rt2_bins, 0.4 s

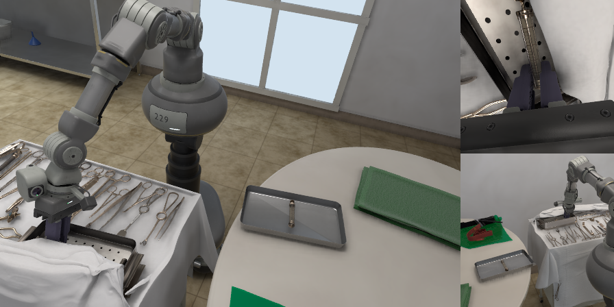R 712 -8 45, 37 -1 -93, 93 -4 37, 14. Camera 1075 463 694, -79 -19 -59, -30 95 10

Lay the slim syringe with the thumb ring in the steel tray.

0 119 128 138 128 137 128 224
